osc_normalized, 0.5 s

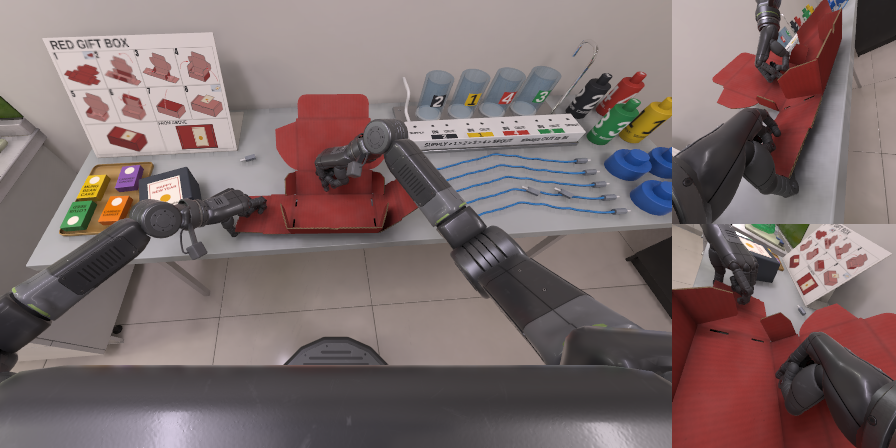R 520 25 900, -9 13 -99, 47 88 7, 0, tips 21 44 80, 17 47 124, 6 44 75, -10 40 66, -22 39 60. L 432 213 871, 19 -23 -95, -62 72 -30, 30, tips 16 -16 107, 16 -77 108, 6 -44 74, -10 -40 66, -22 -39 60. Base. Head 0 58. Camera 62 2 1456, 53 0 -85, 0 -100 0

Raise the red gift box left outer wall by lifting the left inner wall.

[-0.391, -0.192, -0.084, 0.106, -0.117, -0.088, 1.00, 0.000, 0.000, 0.000, 0.000, 0.000, 0.000, 0.000, 0.000, 0.000, 0.000, 0.000, 0.000, 0.000, 0.000, 0.000, -0.007, -0.017, 0.004, 0.022, 0.020, -0.106, 0.38, 0.000, 0.000, 0.000, 0.000, 0.000, 0.000, 0.000, 0.000, 0.000, 0.000, 0.000, 0.000, 0.000, 0.000, 0.000, 0.000, 0.000, 0.000, 0.000, 0.000]
